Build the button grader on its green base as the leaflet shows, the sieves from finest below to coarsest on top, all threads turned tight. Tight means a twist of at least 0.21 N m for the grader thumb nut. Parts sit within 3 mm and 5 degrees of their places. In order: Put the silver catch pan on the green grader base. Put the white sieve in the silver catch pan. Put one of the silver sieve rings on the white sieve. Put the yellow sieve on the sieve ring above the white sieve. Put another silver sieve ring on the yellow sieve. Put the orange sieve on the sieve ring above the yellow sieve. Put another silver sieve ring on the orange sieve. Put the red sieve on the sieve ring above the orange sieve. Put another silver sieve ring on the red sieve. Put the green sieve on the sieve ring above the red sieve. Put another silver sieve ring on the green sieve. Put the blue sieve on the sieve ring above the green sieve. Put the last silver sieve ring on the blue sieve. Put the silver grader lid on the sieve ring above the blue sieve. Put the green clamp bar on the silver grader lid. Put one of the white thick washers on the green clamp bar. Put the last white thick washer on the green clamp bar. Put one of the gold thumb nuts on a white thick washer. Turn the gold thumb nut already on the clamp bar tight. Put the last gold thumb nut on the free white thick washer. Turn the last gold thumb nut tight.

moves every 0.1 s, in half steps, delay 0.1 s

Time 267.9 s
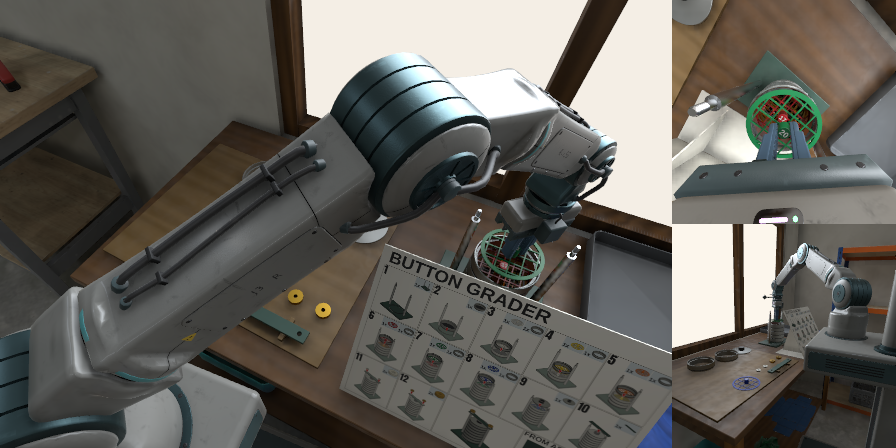C551 R580646353500600500595500530017e513548311

R498528499
R498526499
R500520500
R500512500
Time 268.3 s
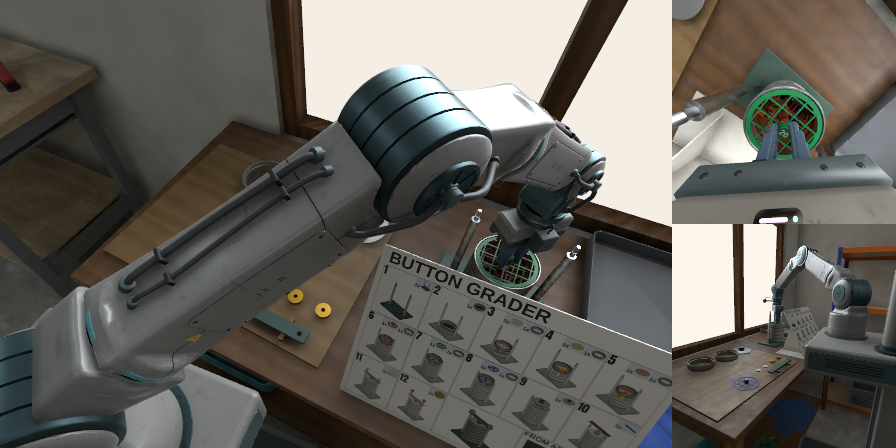C551 R580652353500600500595500530017e515551311

hold
hold
R500502500500500500519
hold
hold
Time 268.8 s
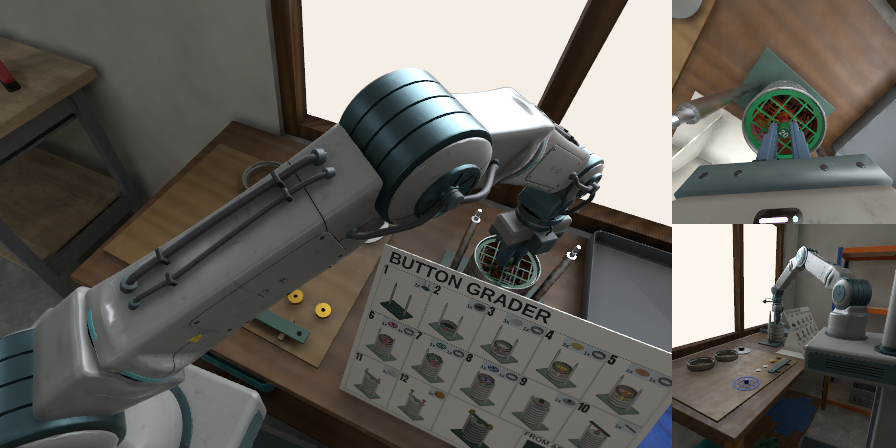C551 R580652353500600500595500530021e515551312

hold
R500492500
R500480500
R500454500
